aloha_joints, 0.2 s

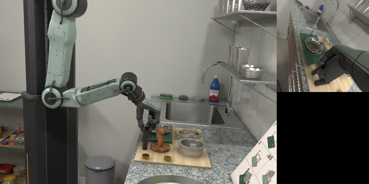R joints -39 -15 127 27 -85 -44, 273 289 1007, 0 1 -100, 6 100 1, 14, tips 20 39 148, 30 72 150, 8 72 150, -14 49 77. Torso joints 833. Base. Camera 1224 -585 1466, -74 63 -22, 64 77 5
[-0.675, -0.263, 2.214, 0.467, -1.486, -0.763, 0.12, 0.020, 0.039, 0.148, 0.030, 0.072, 0.150, 0.008, 0.072, 0.150, -0.014, 0.049, 0.077, 0.833, 0.000, 0.000, 0.000]

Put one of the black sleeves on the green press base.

[-0.686, -0.238, 2.281, 0.460, -1.566, -0.712, 0.00, 0.021, 0.050, 0.145, 0.029, 0.065, 0.148, 0.007, 0.065, 0.148, -0.014, 0.049, 0.074, 0.833, 0.000, 0.000, 0.000]
